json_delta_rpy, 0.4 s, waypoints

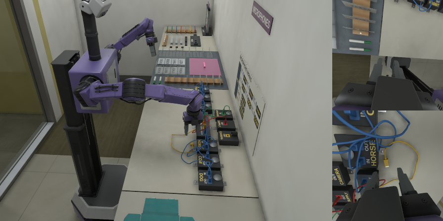R 574 -182 92, -1 5 -100, -98 -22 0, 49. L 310 491 263, 20 -22 -96, -6 -98 21, 28. Base. Camera 505 -1312 951, -5 84 -54, 100 6 0

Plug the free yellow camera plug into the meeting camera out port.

{"right": {"position": {"x": 4.0, "y": -0.4, "z": -21.5}, "rotation": {"roll": 0.1, "pitch": 0.1, "yaw": -5.9}}, "left": {"position": {"x": 0.2, "y": -0.3, "z": 0.0}}}
